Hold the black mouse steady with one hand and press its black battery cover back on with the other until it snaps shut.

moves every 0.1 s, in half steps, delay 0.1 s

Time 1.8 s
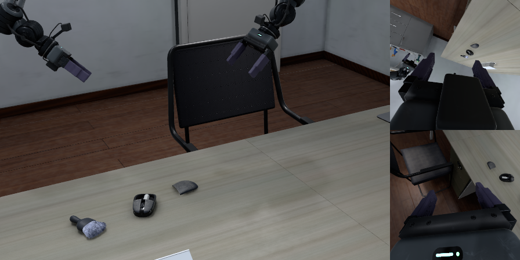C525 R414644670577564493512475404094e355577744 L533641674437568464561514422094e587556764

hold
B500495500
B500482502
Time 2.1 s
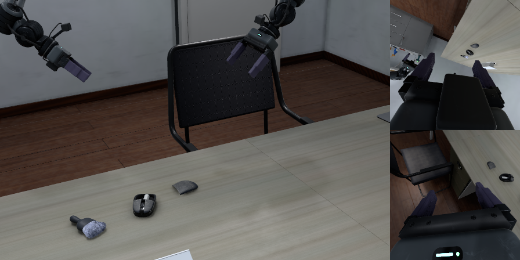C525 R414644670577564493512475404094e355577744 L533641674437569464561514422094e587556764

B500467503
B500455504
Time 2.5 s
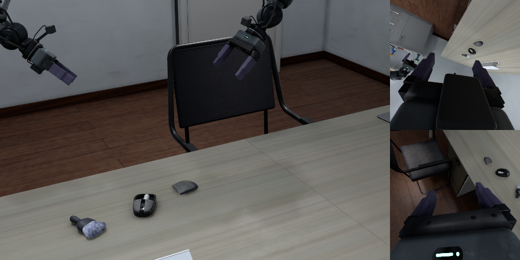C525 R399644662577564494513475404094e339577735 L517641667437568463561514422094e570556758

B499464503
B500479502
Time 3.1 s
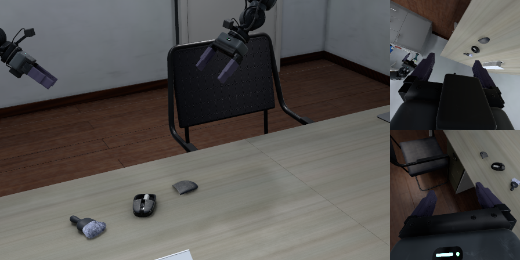C525 R390644657577564494514475404094e329577730 L509641663438569462562514423094e561556754

hold
hold
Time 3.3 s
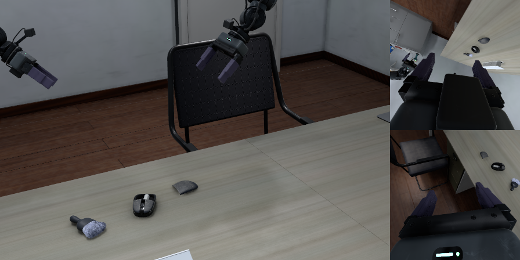C525 R390644657577564494514475404094e330577730 L509641663438568462562514423094e561556754

hold
R507504494485490505481e490492498 L496502499511488500481
R513510488466480511500e489492500 L492504497522474498500
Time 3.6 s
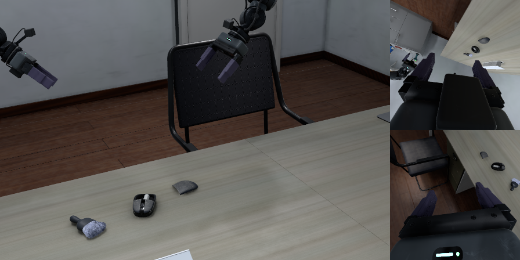C525 R390644657576564494515473405094e329576730 L509641663438569462563515424094e561556754

R520516480449468517500 L489508496532458495500
R526520476437460521500 L488510498539446493500
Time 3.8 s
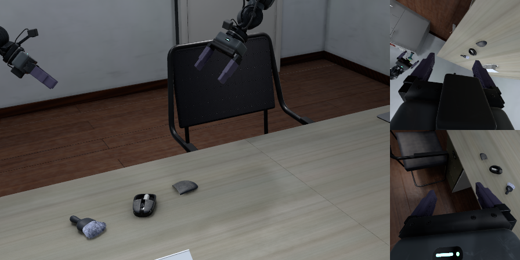C525 R392645655574567491526460412094e328576730 L508642662444574462572521434092e560557754

R527522474431454526500 L487508495539440493500
R527522474431452530500 L485506494537436492500
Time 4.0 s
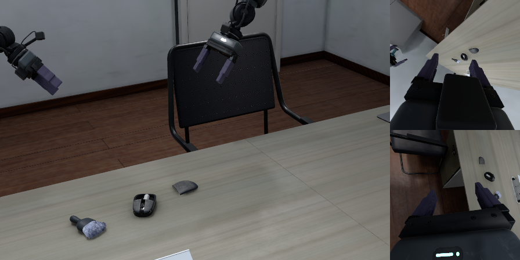C525 R394647653571569487539446425084e329576730 L507643662451579463582527450075e560558754

R529520474435452531500 L486508497533432491500
R529520474436452534500 L487508495527430491500
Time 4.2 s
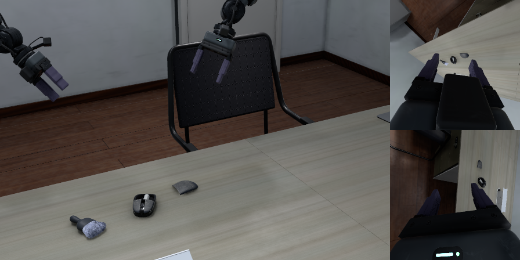C525 R398650649565573479561434457075e329577730 L505643661466587464594530482075e557561751

R527520472437450537500 L487508495522430491500
R530520471441448538500 L489506496518428492500
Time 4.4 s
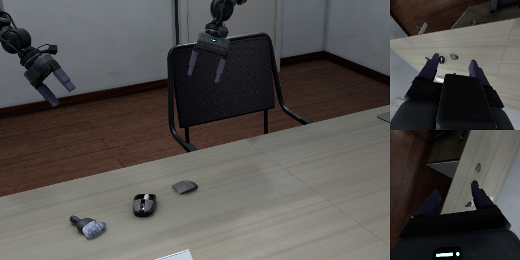C525 R401652647561575475572434478075e329577730 L504644661475590465596528503075e555562750

R532520465444446541500 L488506493512428490500
R535522462446446542500 L487506495509428488500
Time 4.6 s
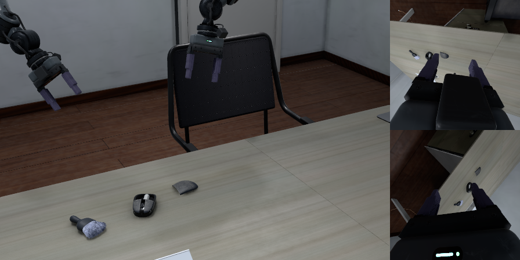C525 R405655643554578468584448515075e330578726 L502645660491594467590522538075e549567745

R539522457447446544500 L487506495504426489500
R542520456450444548500 L487506495498426489500
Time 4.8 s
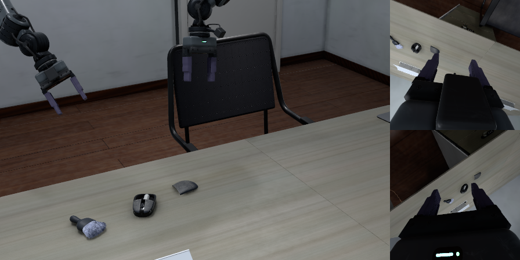C525 R409658638548579462585468542075e331580721 L500645660504595468577518561075e543571742

R543520454454444549500 L487508495492426488500
R543520452456444550500 L483512494485430490500
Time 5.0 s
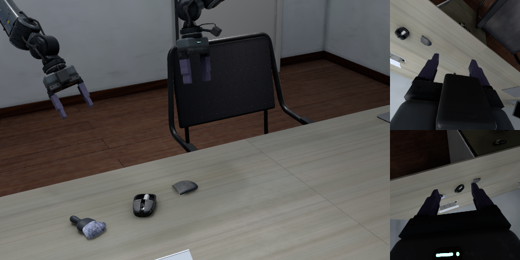C525 R414660634542580457577493563075e333581714 L499646659517594469557516580075e536576740

R542520456460444551500 L477524487474440495500
R544518457463446553500 L473538480465456498500
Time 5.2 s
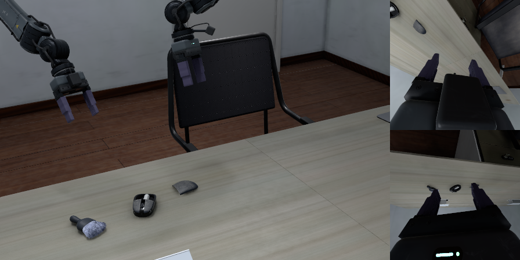C525 R419662628537580453561518577075e336583707 L497648658527591468536521591075e532578739

R541516458469454548500 L477546475464486504500
R539512457476460542500 L482548474469514510500e542442456
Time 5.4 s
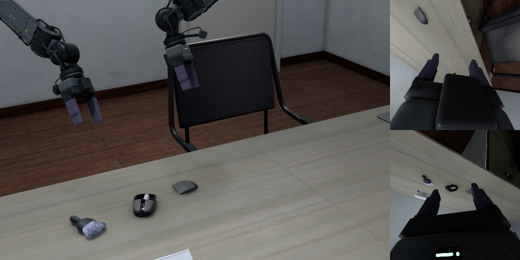C525 R423664623530580449539539583075e341584699 L493652656532586460523533591075e536573733

R541512460478462541500 L487550476472530511500e530456471
R548514450478458549500 L488548470485548518500
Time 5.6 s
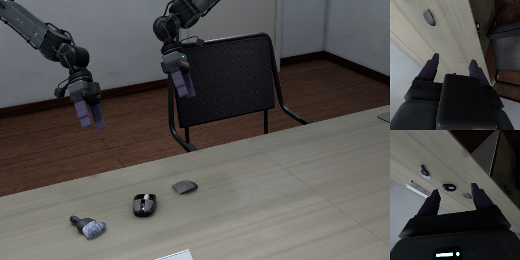C525 R426665620527580446525548584075e343585696 L492656653528583452526542587075e538570731

R560516437477450557500 L492544463497564525500
R570512426479448563500 L499534461502570529500
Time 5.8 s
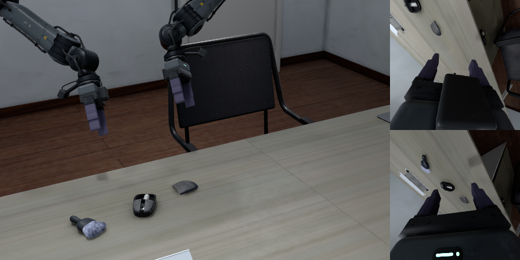C525 R433668613519580442494559580075e355585683 L489663650509581442541550577075e541564728

R567512429483450564500 L499528468504570529500
R553512443486458555500 L499520478504558525500
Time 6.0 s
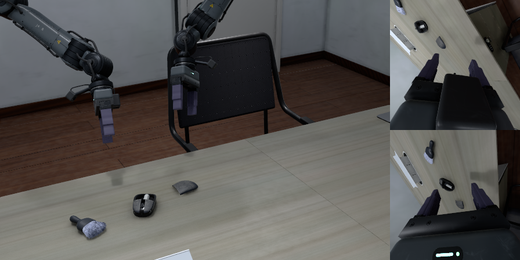C525 R441669604512579439464560571075e367584674 L489667645486582444554554565075e543562726

R537508458490470539500 L499510485501544520500
R518504481496484522500 L500504494500526513500
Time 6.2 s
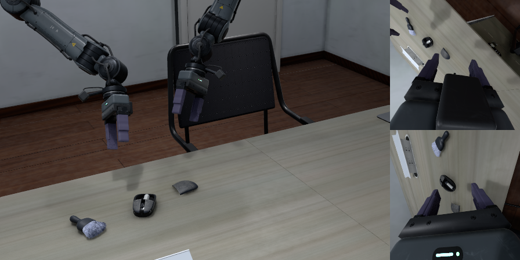C525 R446670598506577436443555561075e375582669 L489669643469580449561558554075e542561724

R506500496
hold
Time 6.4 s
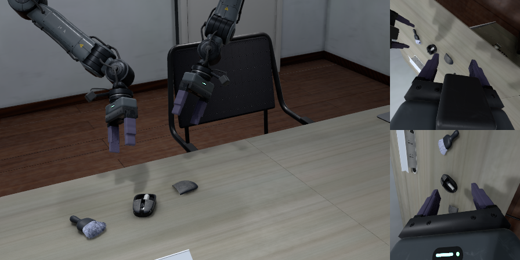C525 R448670597504577436437552558075e377582668 L490669642462579452562560550075e542560724

hold
L501500498
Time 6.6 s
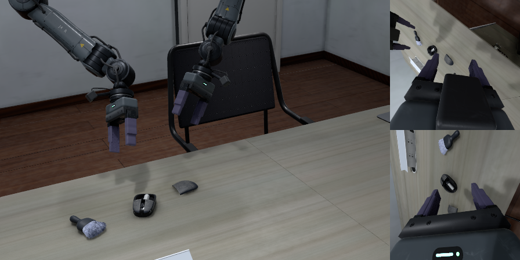C525 R448670597504577436437552558075e377582668 L489669643462579452562560550075e542560724

hold
hold
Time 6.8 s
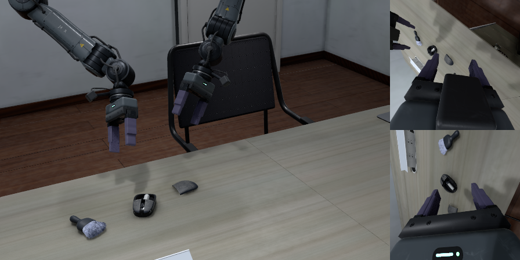C525 R448670597504577436437552558075e377582668 L490669642462579452562560550075e541560723

Re495504496 Le505500498
hold
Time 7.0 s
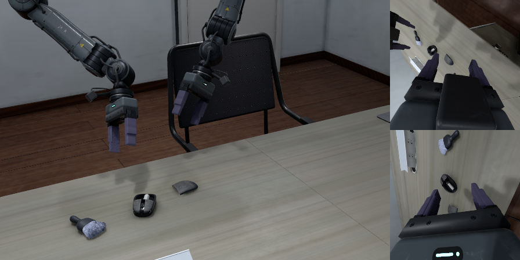C525 R448670597504577436437552558075e376582668 L489669642462579452562560549075e542561723

Re492510497 L500498500e508504501
Re490512498 Le510504502
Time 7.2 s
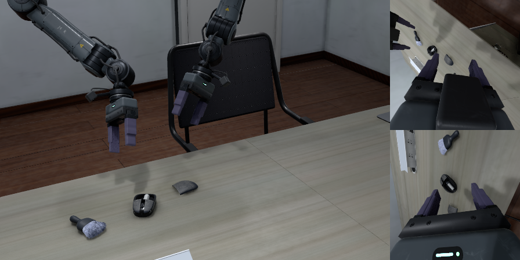C525 R448670597504577436437552558075e376583668 L489669643462579452562560549075e542561723

Re488516498 Le510506502
Re488514498 Le510506502
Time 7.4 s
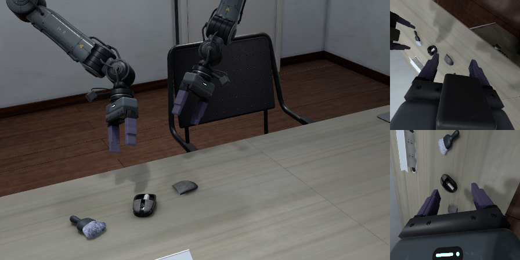C525 R448670597504577436437552558075e374585667 L489669643462579452562560549075e544562723

Re489516496 Le512508502
Re489518496 Le512510502
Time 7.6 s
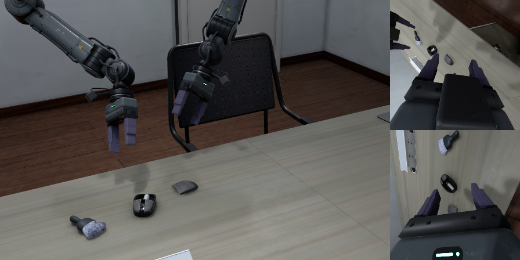C525 R448670597504577436437552558075e374586667 L489669643462579452562560550075e544562724

Re486520497 Le514510503
R500498500e486522497 Le515510501
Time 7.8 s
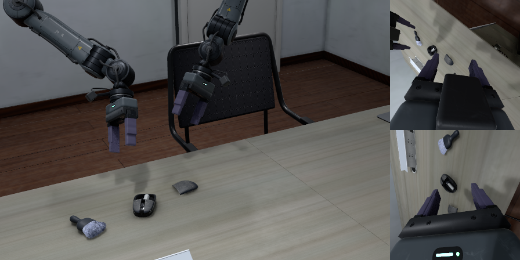C525 R448670597504577436437552558075e372589667 L489669642462579452562560549075e546564724

Re486524497 Le515512501
Re486526497 Le516512504
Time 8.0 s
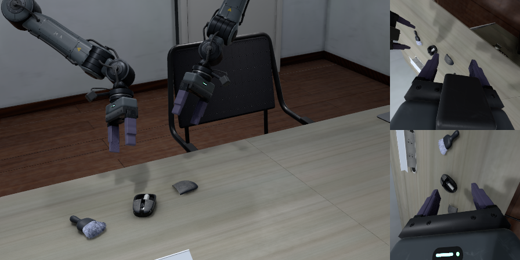C525 R448670597504577436437552558075e370592666 L489669643462579452562560550075e548565724

Re486528497 Le516514504
Re487528495 Le516514504
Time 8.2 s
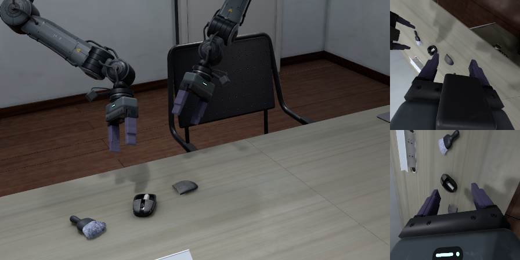C525 R448670597504577436437552558075e369593666 L489669642462579451562560549075e549566724

Re487530495 Le516514504
Re486532497 Le516516504
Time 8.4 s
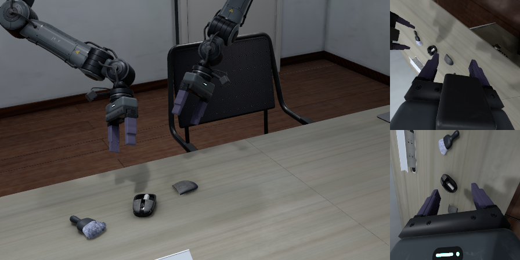C525 R448670597504577436437552558075e367598666 L489669643462579452562560549075e552568725

Re486534497 Le516516504
Re488536498 Le516518504
